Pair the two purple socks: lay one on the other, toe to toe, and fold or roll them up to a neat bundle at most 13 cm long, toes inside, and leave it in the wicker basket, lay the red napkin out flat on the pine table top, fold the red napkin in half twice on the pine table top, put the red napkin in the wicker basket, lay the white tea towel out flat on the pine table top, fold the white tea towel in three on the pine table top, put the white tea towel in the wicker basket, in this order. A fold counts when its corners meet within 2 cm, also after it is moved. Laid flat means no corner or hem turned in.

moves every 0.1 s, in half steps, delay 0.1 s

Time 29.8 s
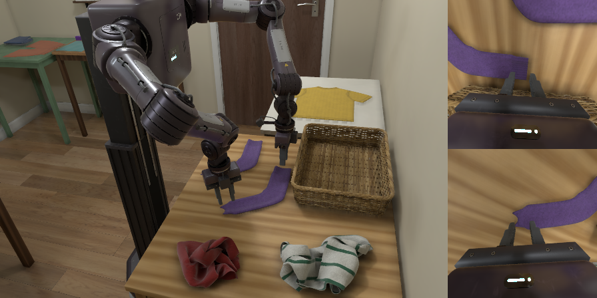C533 R490696475508600503596492525031e467582413 L542696524497600493532508594031e537577585

R498536502e495532507 L494536503e490538501
R496528500e490528505 L496528502
R498520500 L496520502
R500512500 L500510500
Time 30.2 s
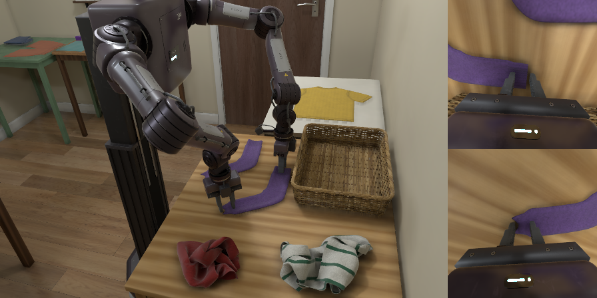C533 R490704475508600503596492526031e467588415 L541704524497600493532508594031e535584585

R500506502500500500490 L500506500500500500490
R504506502 L498506496
R508506503500500498490 L497506492498500500479
R513506505 L495506487
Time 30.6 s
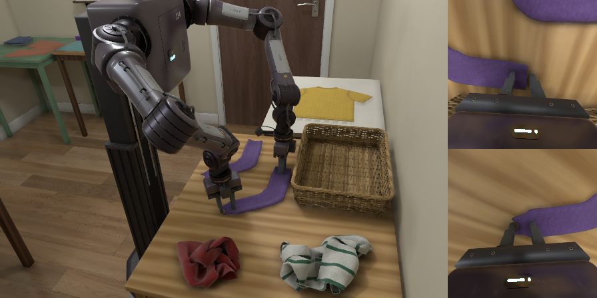C533 R490704475507600502596493526031e467589415 L542704524498600494532507595023e535585583

R517506506 L494504485498500500492
R523506506502500496490 L495504490500500500495
R515506504502500498490 L495506492
R506506503500500498494
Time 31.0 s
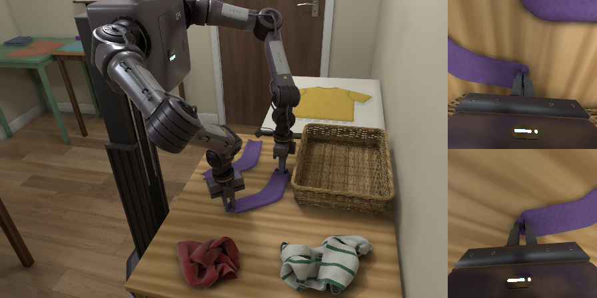C533 R492704476507600502596492526011e468589416 L541704521498600493532508594003e535585582

R502506502500502498495 L494506499
hold
hold
hold
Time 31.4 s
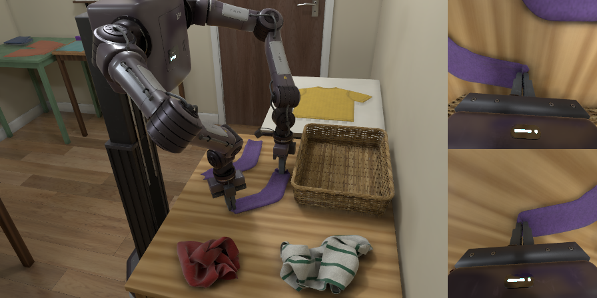C533 R493704476509600502596491525003e469590416 L541704521498600492532508594003e535586582

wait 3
R493486509 L494484515
R488464521 L491462531
R485442532 L495442543
R482432538 L491432551
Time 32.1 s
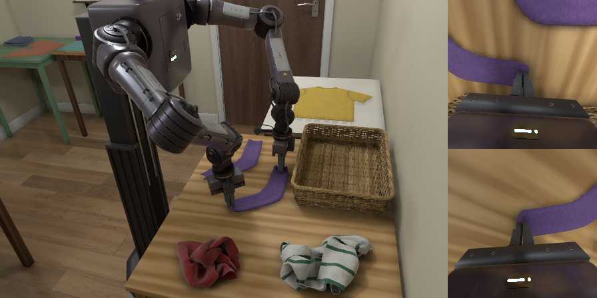C533 R492701478508600502596491525003e469589416 L540701523498600493532508594003e535583586

R483432544e528480513 L488432556
R485438550500498500500 L488440560
R488450562500496502500 L485450568500496502500
R490458574500496502500 L480458577500494502500
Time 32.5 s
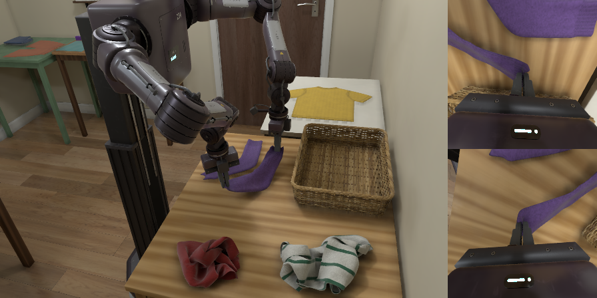C533 R489686487509600503596491526003e474585418 L538686535498600492532508594003e535573601

R491464583498496500500 L479464583500494500500
R487468586500496500500e569492585 L475470583500494500500
R484482578500496500500e563484584 L472484575502494500500e456500575
R483500566e544502574 L471500565
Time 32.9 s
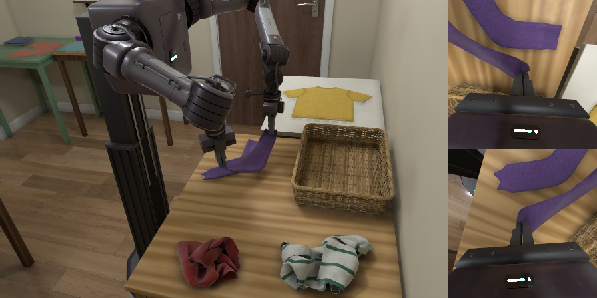C533 R487678505508600503595492529003e487585434 L534678553498600492527509596003e527568620

R475526549500498500500e520526558 L471526551
R470546535 L470544535500498500500e477524527
R471556527 L469554527e480536518
R472556525 L471556525
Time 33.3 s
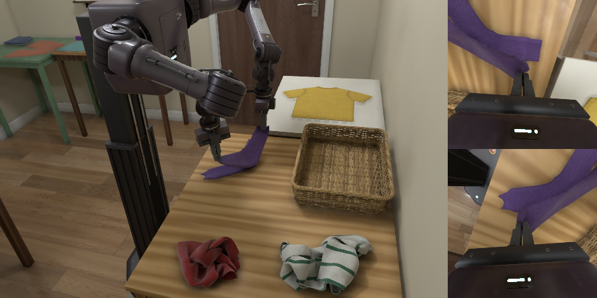C533 R482683517508600502595492531003e494590448 L528683565498600492526508596003e519571631

R474552523e486546522 L474552523
R476546519e484542516 L476546519e492524503
R479540514 L481540514e488528505
R485534512 L485532512
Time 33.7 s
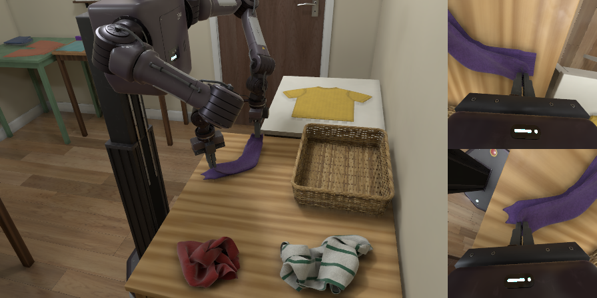C533 R477695522508600502595492531003e491600453 L522695570498600492525508596003e516577633

R489524507 L489522509
R492514505 L492514505
hold
L496500498
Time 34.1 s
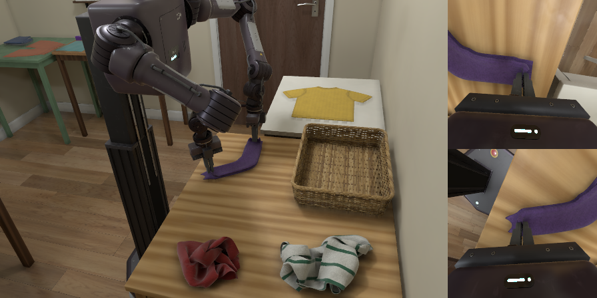C533 R475700524508600503595492531003e490603456 L520700573498600492525508596003e515580633

hold
hold
hold
hold
R498500496 L500498498
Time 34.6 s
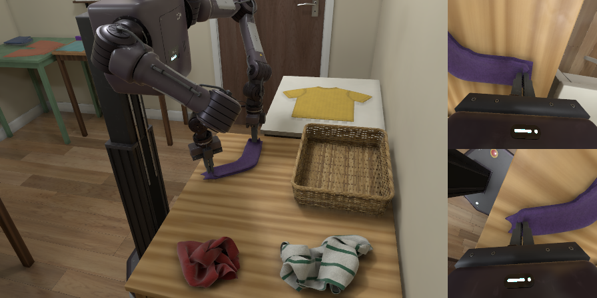C533 R475700525508600503595492531003e490603456 L520700573498600492525508596003e515580633

hold
L498498496
hold
hold
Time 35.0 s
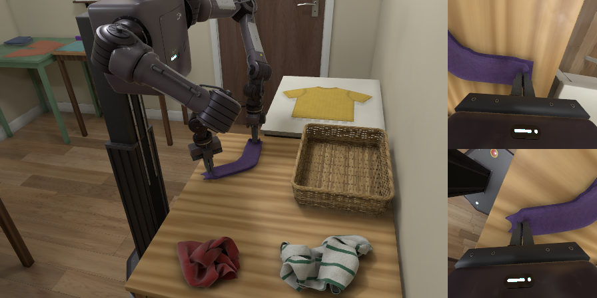C533 R475701524508600503595492531003e490603456 L520700572498600492525508596003e515580633

hold
R498500498500500500521 L498500500500500500521
hold
hold
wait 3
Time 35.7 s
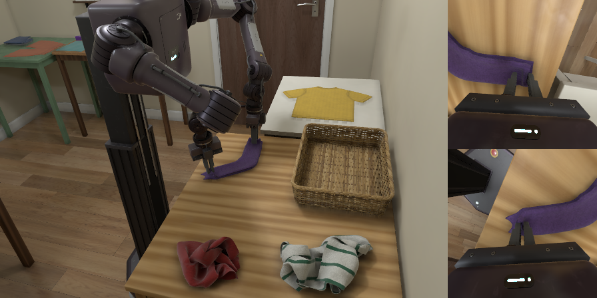C533 R475701524508600503595492531013e490603455 L520701572498600492525508596024e515580633

L498498498
hold
R492496497 L500496504
R481492494 L502492516
R473484491 L505482526
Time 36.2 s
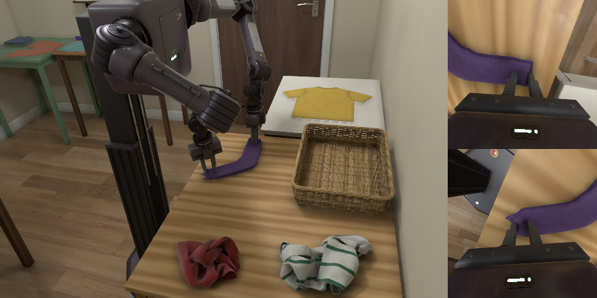C533 R474700524508600503595492531024e490603455 L520700573498600492525508596024e515580634

R467472489 L505470530
R473458489500498500500 L502458522500502500500
R483446488500494500500 L497450508502504500500
R492446479498488500500 L489452491502506500503
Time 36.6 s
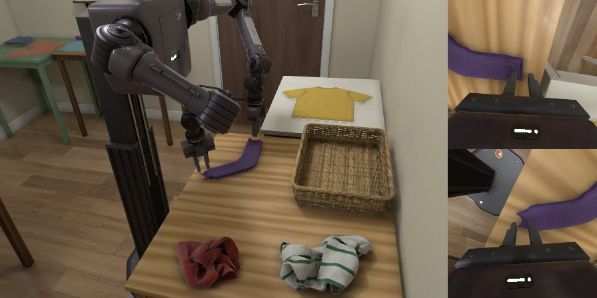C533 R468694522508600503595492531024e490603454 L521694578498600492526508596024e510576639

R496456466498478502500 L479464474502512498500
R497466456498470502500 L470478463502516498504
R497472450498466502500 L465486457502518498500
R496476448498462502500e495454452 L461492456502520498506
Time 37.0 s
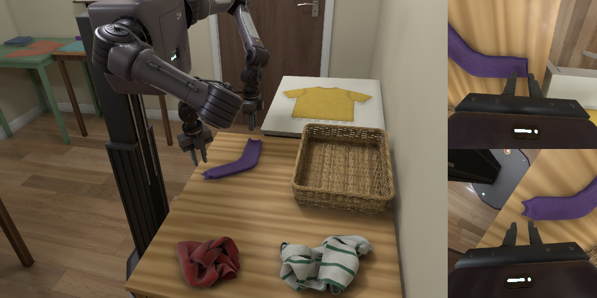C533 R468684515506600503589493546024e491596447 L517686574498600493534507594024e510575640

R499476450498462502500 L461492456504520498500e542510459
R499476450496462502500 L463492456504520498500e545510453
R496476448496462502500 L463492456502520498500e541510451
R496476448498464502500 L463492456502518498504e539514448
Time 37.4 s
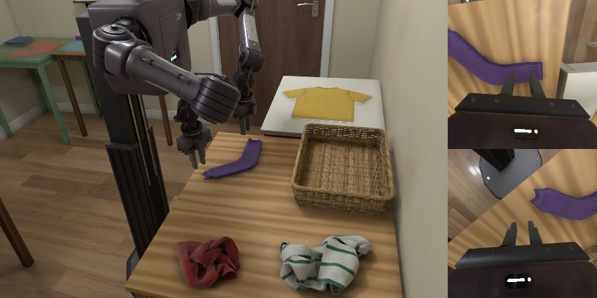C533 R467679504504600503572495569024e489586437 L509685564499600496548504588030e518577631

R496476448498464502500 L463492456502518498500
R496476448496462502500 L461492456502520500500
R498476448498464502500 L461492458502520500500
R502476441498468502500 L461496456502520498503
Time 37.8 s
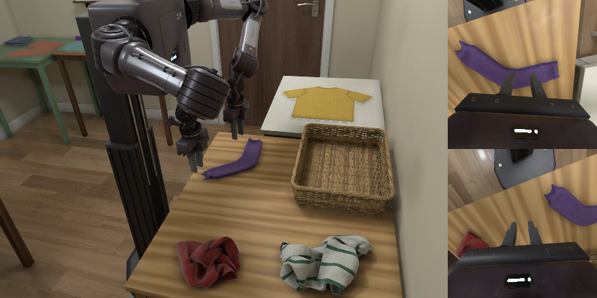C533 R467673493501600501549498587024e484576425 L502683555500600497560503580034e526580619

R507478433498474500500e422466432 L459500454502522498500
R514478422498484500500e395476423 L457504454504524498500
R517480410e373476423 L455508455504526496500
R522480401500498500500e354484435 L453512453504526496500
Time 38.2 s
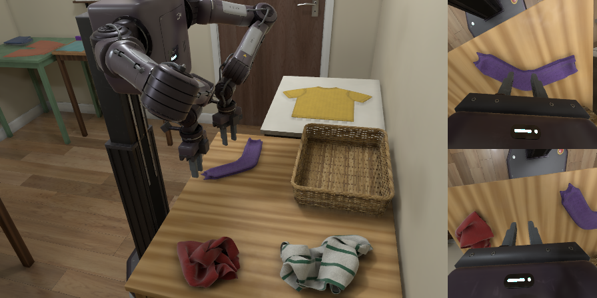C533 R469668478500600501532500595024e466569410 L493683545501600499573500568037e532586602

R526480401e363488456 L453514455504526498500
R526480401 L453512455502528498500
R526480401 L453512455502528498500
R526482405 L455514457502526498500e486512405
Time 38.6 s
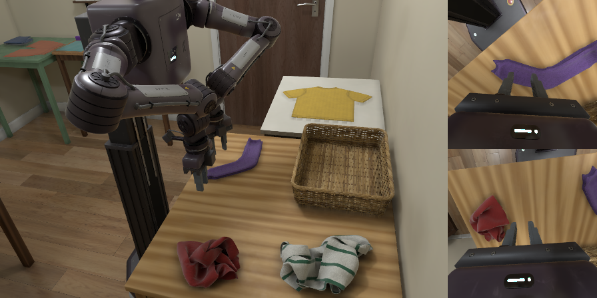C533 R475664455500600501531499595024e436565400 L483686534503600501586497551037e532593581

R524482409 L458512460502524498500e484496403
R520484423 L466510467502522498500e482496423
R513488448 L476506478502516498500
R507492475 L485504490500508500500
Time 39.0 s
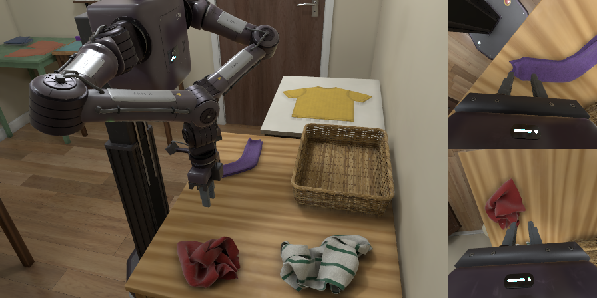C533 R480661435500600501531499595024e421565400 L474689525505600502594494534037e528595561

R501496494
hold
R498498502 L498498502
hold
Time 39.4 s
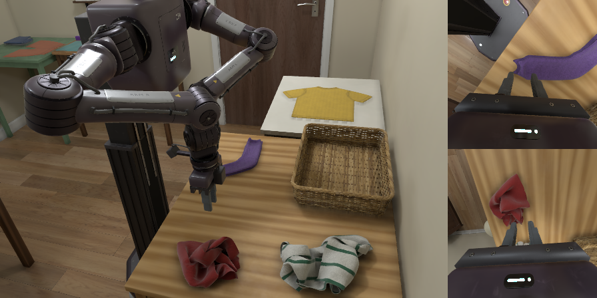C533 R481660432500600501531499595024e420565400 L472690523505600502595494531037e527595558

hold
hold
R500498504 L500500504
R501498506
